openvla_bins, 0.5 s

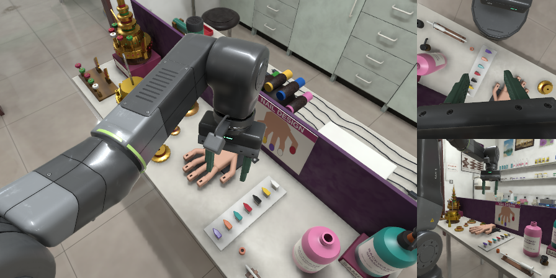R 37 62 540, -4 74 67, -95 -24 21, 60. Base. Camera 792, -3 -60 -80

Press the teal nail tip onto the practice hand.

138 143 158 85 88 85 64 128 128 128
